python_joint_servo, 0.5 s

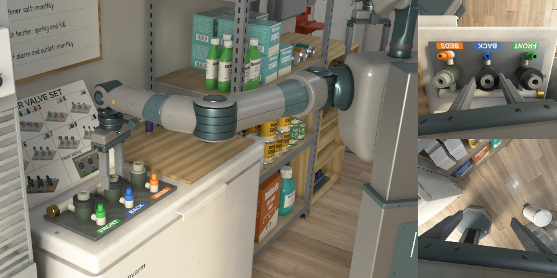R joints 112 34 -81 109 -65 103 -101, 504 -140 1162, 0 0 -100, 0 -100 0, 128. L joints 86 128 -90 91 93 -87 -165, 88 828 928, 0 0 -100, -79 61 0, 59. Torso joints 671. Base. Camera -1382 915 1691, 89 -22 -40, -23 -97 4
right.servo_j([1.957, 0.601, -1.419, 1.910, -1.136, 1.800, -1.756])
right.gripper.move(0.128)
left.servo_j([1.500, 2.228, -1.565, 1.587, 1.615, -1.514, -2.873])
left.gripper.move(0.059)
torso.move(0.671)
base.move(0.000, 0.000, 0.000)

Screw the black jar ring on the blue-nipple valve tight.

right.servo_j([1.955, 0.603, -1.420, 1.913, -1.139, 1.798, -1.756])
left.servo_j([1.506, 2.227, -1.569, 1.590, 1.609, -1.516, -2.269])
left.gripper.move(0.070)
torso.move(0.673)
